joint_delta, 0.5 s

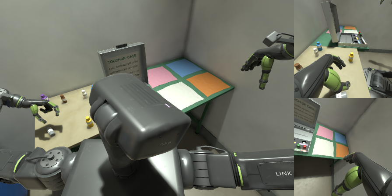R joints 24 117 20 92 116 -94 10, 314 -449 1198, 0 0 -100, 100 0 0, 96, tips 15 -12 123, 21 106 124, 4 106 125, -13 107 122, -28 104 102. L joints 82 89 -78 76 139 -95 -35, 339 458 926, -40 -47 -79, -77 63 1, 47, tips 14 -16 124, 24 -78 125, 6 -78 125, -10 -40 66, -22 -39 59. Torso joints 293. Base. Camera -129 -58 1497, 73 1 -68, 1 -100 -1

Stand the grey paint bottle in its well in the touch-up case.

L457450478361527421390505t501503500i500497500m500497500r500500500l500500500 B500500500
